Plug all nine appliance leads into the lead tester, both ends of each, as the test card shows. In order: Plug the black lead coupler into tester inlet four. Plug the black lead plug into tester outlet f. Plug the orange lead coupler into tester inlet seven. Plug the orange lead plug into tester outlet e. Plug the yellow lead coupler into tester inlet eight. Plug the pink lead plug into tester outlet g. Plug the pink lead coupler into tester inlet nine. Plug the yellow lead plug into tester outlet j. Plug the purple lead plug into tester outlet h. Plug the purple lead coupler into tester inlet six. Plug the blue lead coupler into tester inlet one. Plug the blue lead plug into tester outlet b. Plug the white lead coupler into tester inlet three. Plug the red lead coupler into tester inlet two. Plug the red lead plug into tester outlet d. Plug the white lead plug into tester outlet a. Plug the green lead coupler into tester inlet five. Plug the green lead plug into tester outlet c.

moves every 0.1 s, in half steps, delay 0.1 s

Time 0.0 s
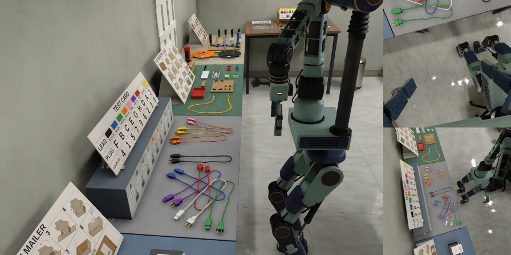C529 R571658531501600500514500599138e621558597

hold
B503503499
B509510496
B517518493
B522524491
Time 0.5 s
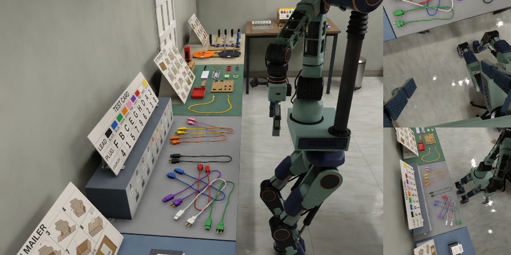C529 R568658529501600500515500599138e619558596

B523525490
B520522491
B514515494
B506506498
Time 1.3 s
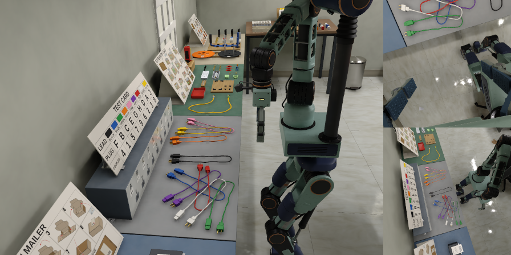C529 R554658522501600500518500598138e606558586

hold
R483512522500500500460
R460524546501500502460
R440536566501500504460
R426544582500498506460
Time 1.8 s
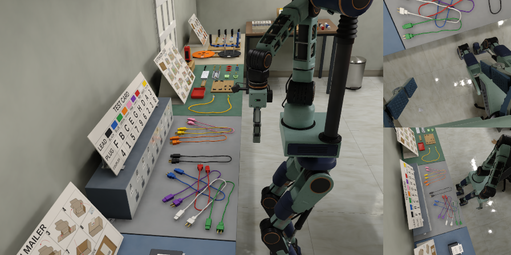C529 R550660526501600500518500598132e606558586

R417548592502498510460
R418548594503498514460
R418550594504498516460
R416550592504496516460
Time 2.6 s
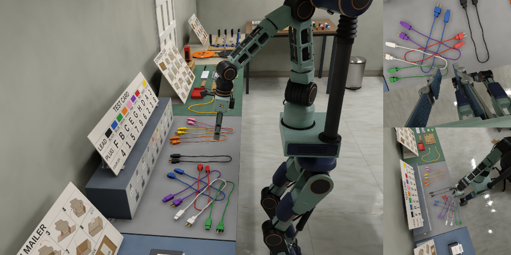C529 R515682565484599502514501599030e595560577

R414548593505496518500
R415546591503498518500
R416548594502498516500
R417548592502498516500
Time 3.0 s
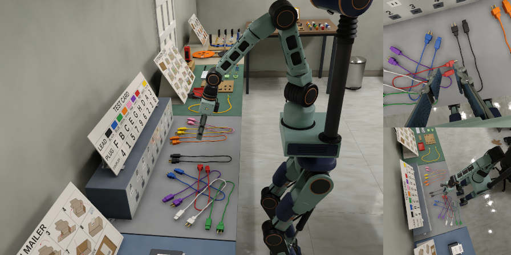C529 R496693586473596503512500599030e578565573

R417556590502498516500
R423564583502496516500
R433582571501496515500
R449590552501498513500
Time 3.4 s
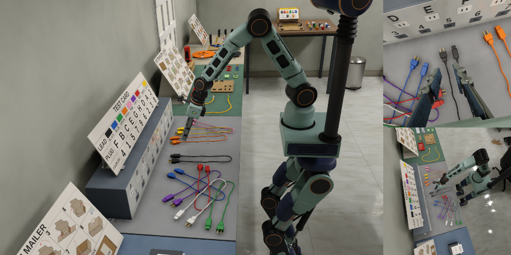C529 R479706606463593504510500599030e559573585

R470582529
R486562509
R495532498
R499510496
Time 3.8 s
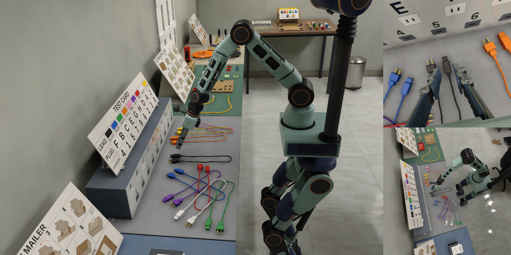C529 R472723614459591504509500600030e547585602

hold
hold
R489524498
R481548496
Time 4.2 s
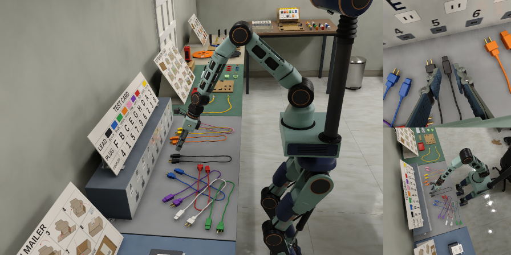C529 R472725613458591504509500600030e547586603

R484554498
R492544501
R496526501
hold
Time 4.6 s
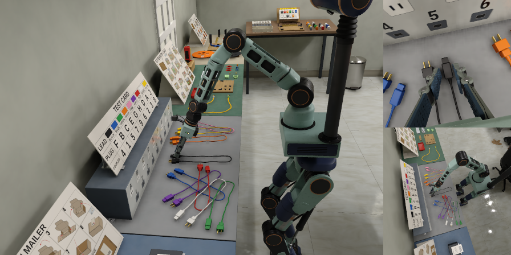C529 R469735613458591504509500600030e541594607

hold
hold
R500500500500500500470
hold
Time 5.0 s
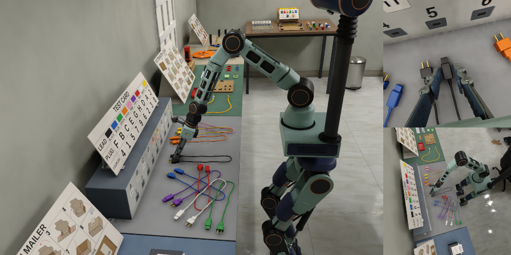C529 R469736613458591504509500600030e540595608

hold
hold
hold
hold
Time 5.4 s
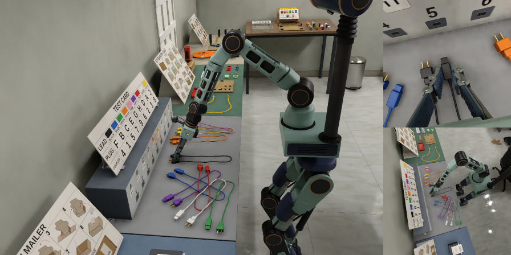C529 R469736613458591504509500600020e540595608

R500474500
R499444498
R502412493500502500500
R500396483500504500500
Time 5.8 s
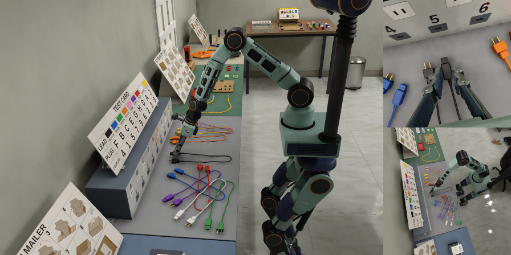C529 R469730613458591504509500600020e543591605

R493396460500506500500
R486418435500506500500
R470472417500508500500e501500392
R457528416500508500500e467534410
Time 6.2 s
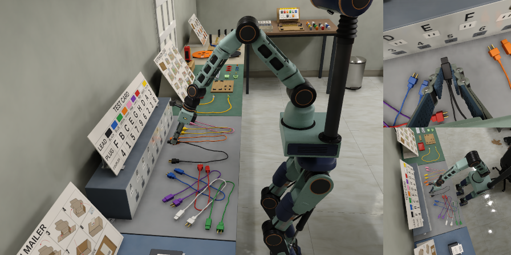C529 R467709605457590505513501599020e552579586

R445570440
R442586473501502502500
R455576494499502503500
R469554503
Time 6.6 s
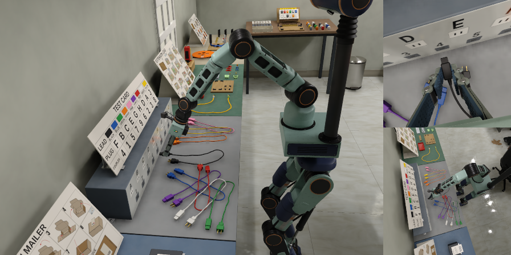C529 R456721592458591507517500599020e541590573

R486526503
hold
hold
R501500502
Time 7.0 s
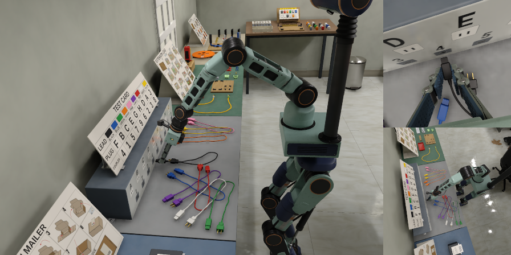C529 R452728592457590507517501598020e536596575

hold
R496500501
R492498501
R490498502
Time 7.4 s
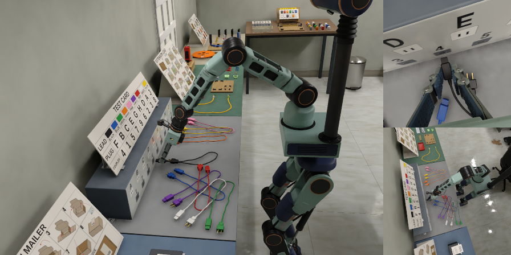C529 R452728593457590507517501598020e536596575

R488500502
R490500502
R490500502
R490498502
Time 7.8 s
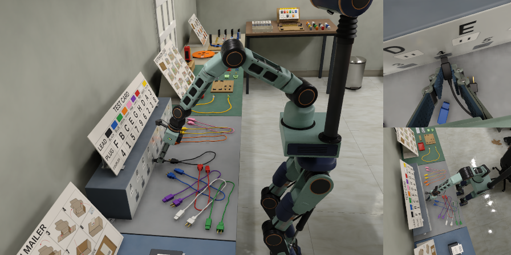C529 R450728593457590507517501598020e535598574

R490500502
R487498501
R488496502
R486498503
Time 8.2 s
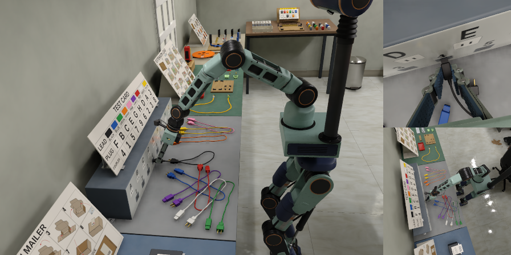C529 R448728593458590507517501598020e534599574

R484498504
R484498504
R480498503
R478498504
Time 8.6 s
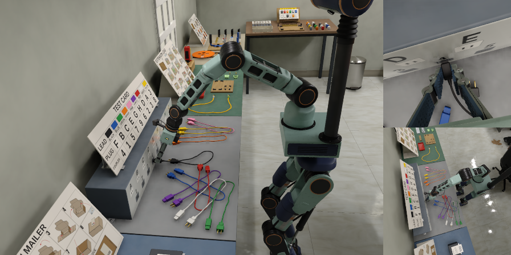C529 R447728593458591506517501599020e534600573

R476498505
R486498503
R493498503
R496498501
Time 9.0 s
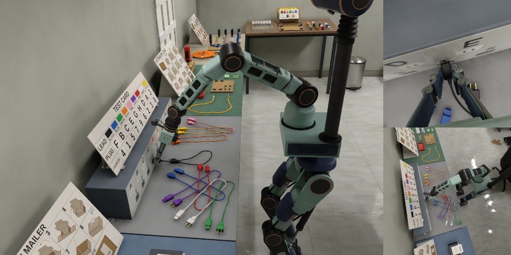C529 R446728593459591506517501599020e533601573

R498498501
hold
hold
R498498501501500502510
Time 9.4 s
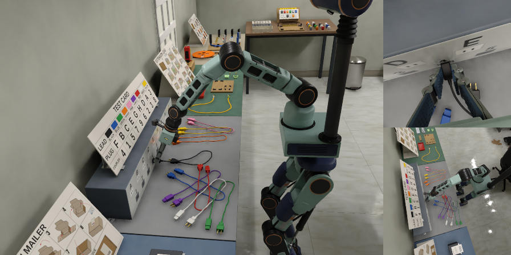C529 R446728593458590507517501599020e533600573

R498496501501500502507
hold
R500500500
R502496499
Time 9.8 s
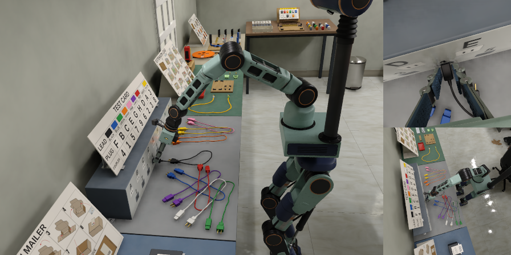C529 R445728594457590507517500599027e534600574

R510476498
R521450498500502500500
R538424498499506498500
R553414505499510498500
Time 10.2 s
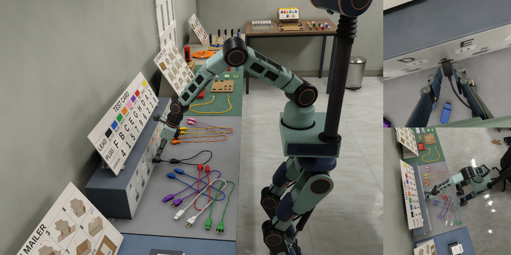C529 R449720593457590507518501598027e537596573

R572432520499514498500
R581472533501518497500
R564532533501518497500
R538576522501516497500
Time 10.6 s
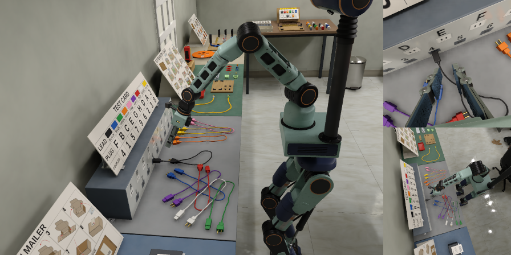C529 R464709598458590512529501596027e550582570

R520582514501512497500
R508558503
R503526501
R500506500
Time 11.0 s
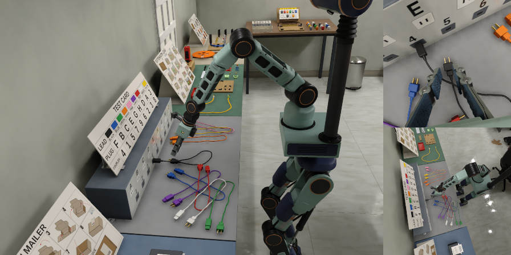C529 R468724600460590515535500594027e544587573

hold
hold
R483508511500500500507
R466520524500502500500
R461534528
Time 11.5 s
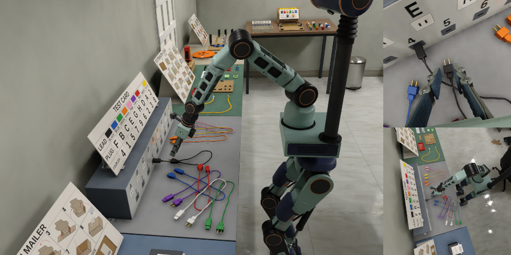C529 R465725602460590515536500593031e542589573

R468540523500502500500
R481542512
R490538502
R496524491
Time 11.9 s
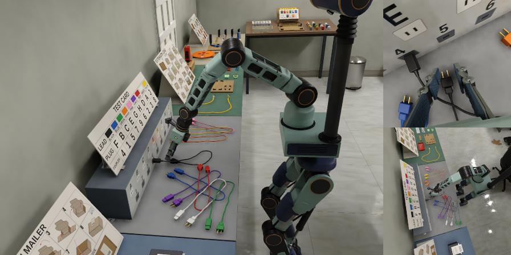C529 R460734606461591516537500593034e535597576

R500508483
R507502480
R512500487
R514498492
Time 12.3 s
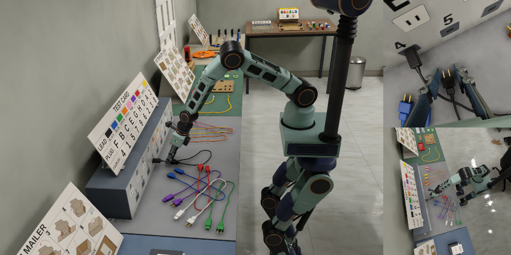C529 R460736603461591516537500593034e534599575

R516500496
R516500498
R517500500
R515500499
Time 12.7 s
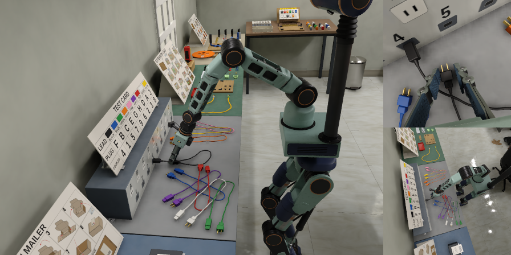C529 R464736602461590516537500593034e535597576

R512502498
R506502500
hold
hold
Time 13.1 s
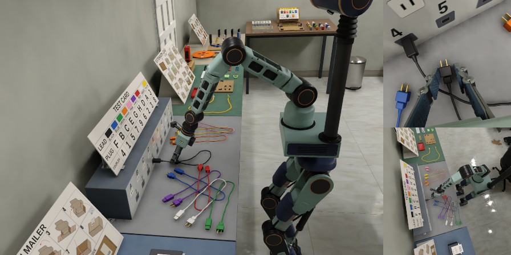C529 R466736601460590516537500593034e536596577

hold
R504500499
R507500497
hold
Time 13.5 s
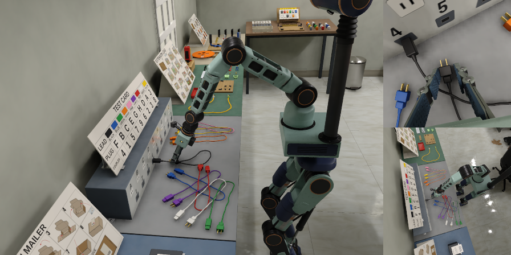C529 R466736601461591516537500593034e536596578

hold
hold
hold
hold
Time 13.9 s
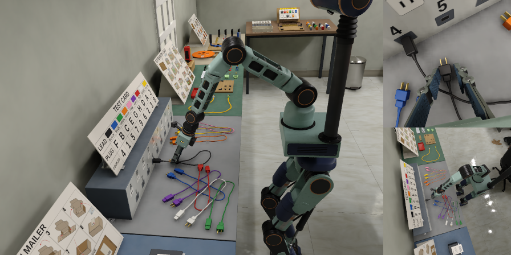C529 R467736601461591516537500593034e536596578

hold
hold
R500500500500500500466
hold
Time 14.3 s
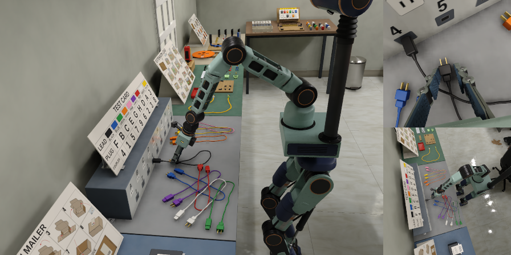C529 R467736601461591516537500593034e536596578

hold
hold
hold
hold
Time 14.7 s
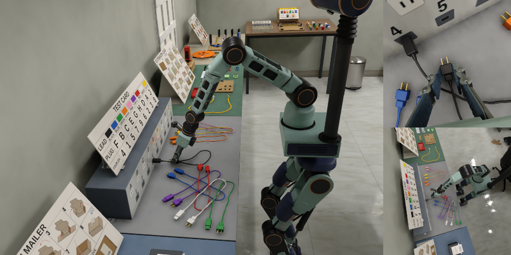C529 R467736601461591516537500593026e536596578

R502472499
R502438499
R501404508500492500500
R503390518500484500500e561436502
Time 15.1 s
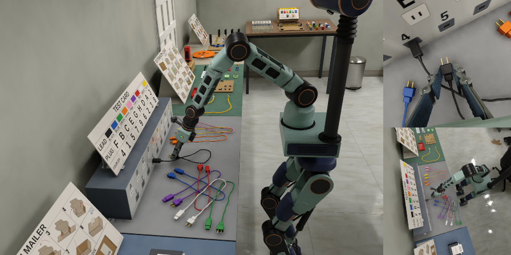C529 R467727601460590515536500593026e540592575

R509398550498482501500e559440537
R509422578498480501500e545456573
R489466599500482500500e510488593
R467506598500486500500e479522590
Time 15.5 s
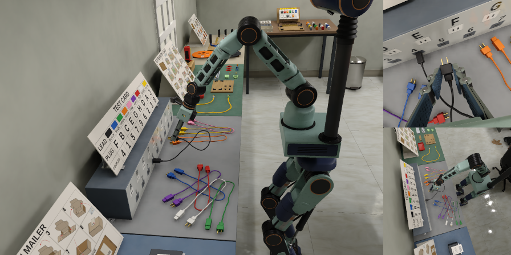C529 R468707614458590509522501598026e552579583

R452526564500492500500
R453522529
R471510507
hold
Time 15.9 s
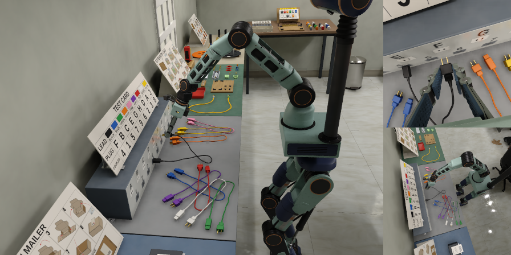C529 R458712626458591506517501599026e545585596

R499500498501500502500
hold
hold
R498500501
R494500502
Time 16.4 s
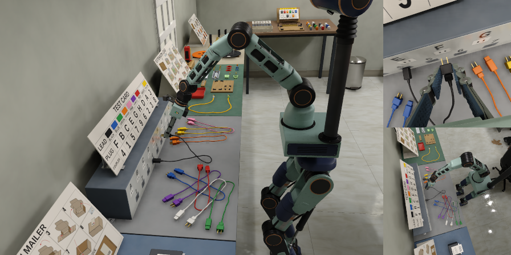C529 R458712625457590507517501599026e545586596

R492500501
R489500500
R489500500
R490500502
